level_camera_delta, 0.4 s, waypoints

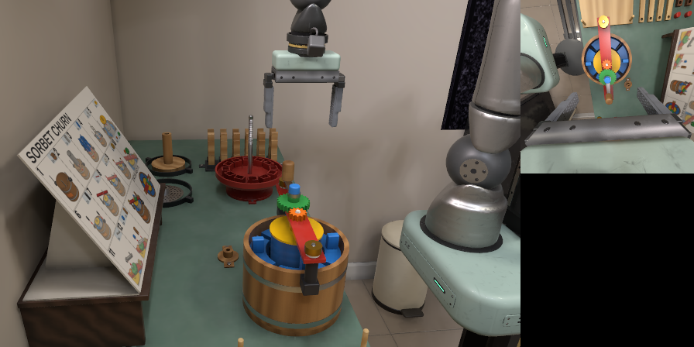R 83 240 769, 0 100 0, -99 0 -15, 110. Base. Camera 632, 1 41 91, 100 -3 0

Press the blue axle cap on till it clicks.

done
